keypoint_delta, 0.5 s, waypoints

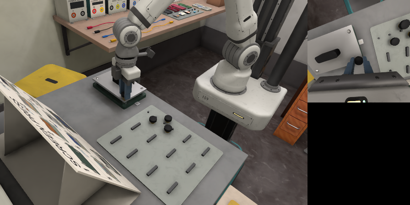R -51 484 625, 0 100 0, 57 0 -82, 25. Camera 544, 7 63 77, 99 -11 0

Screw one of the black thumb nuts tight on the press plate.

R499500499544501498456501505
